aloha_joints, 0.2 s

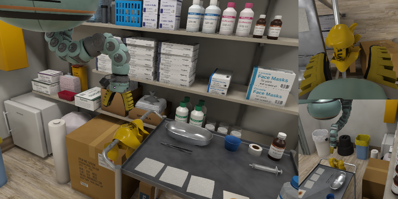R joints 123 6 17 26 29 -39 -79, -19 -218 1017, -11 9 -99, 65 76 0, 67. Torso joints 837. Camera -709 -81 1348, 86 -33 -39, -33 -94 6
[2.145, 0.099, 0.302, 0.445, 0.501, -0.689, -1.377, 0.76, 0.837]

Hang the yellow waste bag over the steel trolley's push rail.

[2.194, 0.091, 0.386, 0.440, 0.671, -0.667, -1.408, 0.75, 0.837]
